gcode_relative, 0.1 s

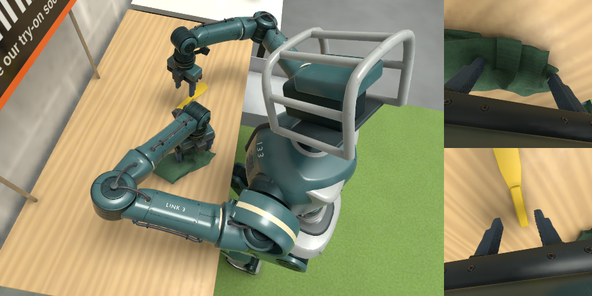R 463 -139 235, 0 1 -100, -99 12 0, 51. L 321 36 177, 1 3 -100, -51 -86 -4, 103. Base. Camera 105 405 1002, 15 -46 -88, -88 -47 9

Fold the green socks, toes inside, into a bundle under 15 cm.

T2 G91 G1 X1.1 Y1.4 Z0.3 A-0.1 B0.1 C0.0 S80.6
